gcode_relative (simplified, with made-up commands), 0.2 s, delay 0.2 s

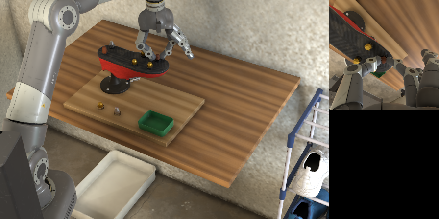R 658 -235 191, 0 0 -100, 34 -94 0, 11, tips 0 -19 175, 30 104 171, 0 15 177, -30 105 171. Camera -823 -575 1211, 75 17 -64, 19 -98 -3

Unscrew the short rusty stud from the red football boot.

G91 G1 X0.3 Y-0.1 Z0.4 A0.4 B-0.1 C3.8 S17.0
M100 (thumb) 0.0 -3.4 1.2
M100 (middle) 0.0 2.5 0.4
